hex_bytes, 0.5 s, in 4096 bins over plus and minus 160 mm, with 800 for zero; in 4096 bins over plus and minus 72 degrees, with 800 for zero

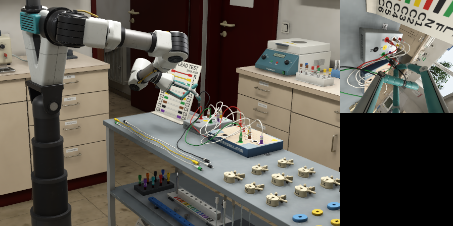R 134 615 2298, 86 49 13, 48 -87 13, 33, tips 0 53 154, 7 4 198, -7 3 198. Base. Camera 763, 0 28 96, 100 -2 0

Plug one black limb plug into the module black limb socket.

81665E8E6800800800E5F800800800800800800800800800800800800
